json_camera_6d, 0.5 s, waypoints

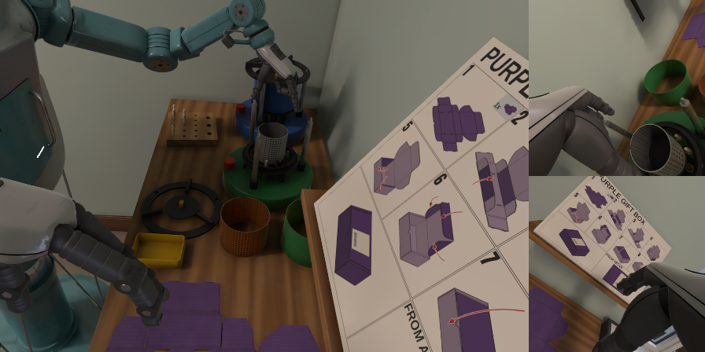R -138 93 285, 20 78 60, 97 -8 -21, 96, tips 15 -12 123, 21 106 124, 4 106 125. L 29 -188 940, -10 77 63, -90 -35 28, 72, tips 15 12 123, 15 -106 124, 6 -44 74. Base. Camera 710, 10 -77 -63
{"right": {"position": [-0.138, 0.093, 0.285], "rotation": [0.115, -0.622, 0.775, 0.974, -0.084, -0.211], "gripper": 0.096, "thumb": [0.015, -0.012, 0.123], "index": [0.021, 0.106, 0.124], "middle": [0.004, 0.106, 0.125]}, "left": {"position": [0.029, -0.188, 0.940], "rotation": [-0.433, 0.534, -0.727, -0.896, -0.346, 0.280], "gripper": 0.072, "thumb": [0.015, 0.012, 0.123], "index": [0.015, -0.106, 0.124], "middle": [0.006, -0.044, 0.074]}, "base": [0.000, 0.000, 0.000]}

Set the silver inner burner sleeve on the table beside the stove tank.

{"right": {"position": [-0.138, 0.093, 0.285], "rotation": [0.115, -0.622, 0.775, 0.974, -0.084, -0.212], "gripper": 0.096, "thumb": [0.015, -0.012, 0.123], "index": [0.021, 0.106, 0.124], "middle": [0.004, 0.106, 0.125]}, "left": {"position": [0.025, -0.138, 0.968], "rotation": [-0.425, 0.537, -0.729, -0.899, -0.341, 0.273], "gripper": 0.072, "thumb": [0.015, 0.012, 0.123], "index": [0.016, -0.106, 0.123], "middle": [0.007, -0.044, 0.075]}, "base": [0.000, 0.000, 0.000]}
